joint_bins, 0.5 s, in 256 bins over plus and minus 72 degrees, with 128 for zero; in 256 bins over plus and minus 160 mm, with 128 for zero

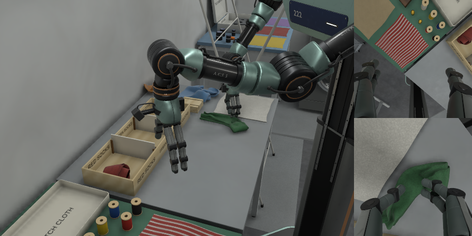R joints -56 50 101 56 -39 -84, 116 -418 46, 2 18 -98, 11 98 19, 30, tips 0 -24 145, 12 25 146, -12 23 146. L joints 45 -17 64 -13 -109 98, 613 96 312, 0 0 -100, 0 -100 0, 126, tips 0 75 145, 12 -74 147, -12 -74 147. Torso joints 940. Base. Camera 850 755 800, -32 -81 -50, -93 38 -1

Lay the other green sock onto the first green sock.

129 123 136 109 120 139 91 128 123 128 128 132 128 128 134 128 128 128 128 128 128 128 255 128 128 128 128 128 128 128 128 128 128 128 128 128
